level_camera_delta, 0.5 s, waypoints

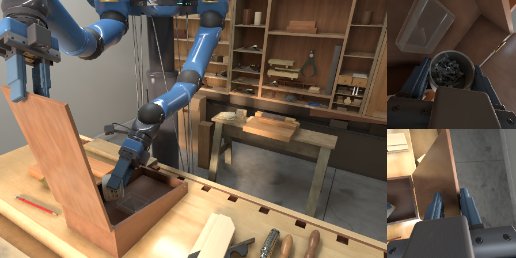R -276 144 443, 20 77 -61, -47 -47 -75, 30. L -200 436 584, -35 62 -71, 9 -73 -68, 67. Camera 512, 0 42 91, 100 -1 0

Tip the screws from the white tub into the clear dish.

R500500500 L509508496507480525497
